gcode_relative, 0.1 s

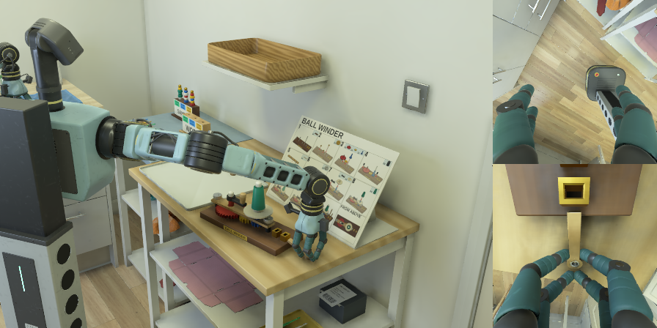R 151 -721 817, 0 0 -100, 92 -40 0, 11, tips 18 -14 131, 19 13 131, -19 6 131, -19 -8 131. L 302 369 1046, 0 0 -100, 0 -100 0, 112, tips 19 66 131, 19 -66 131, -19 -66 131, -19 66 131. Base. Camera -1065 -976 1620, 86 31 -40, 34 -94 0

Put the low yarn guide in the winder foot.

T1 G91 G1 X0.0 Y-0.1 Z5.0 A0.0 B0.0 C0.0 S0.0
